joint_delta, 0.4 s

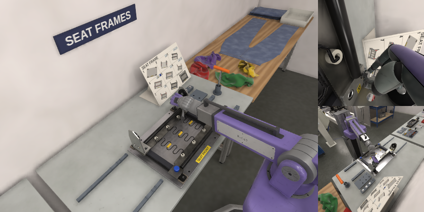R joints 13 77 81 -39 -29 -10, 710 -241 87, 9 -69 -72, 99 12 1, 0, tips 15 35 122, 16 62 122, 7 33 77, -8 30 70, -17 30 62. Torso joints 716. Base. Camera 166 605 999, 47 -56 -68, -79 -61 -4

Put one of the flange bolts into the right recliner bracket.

R500497501497502504500t500505499i501497499m500500500r500500499l500500500 B500500500
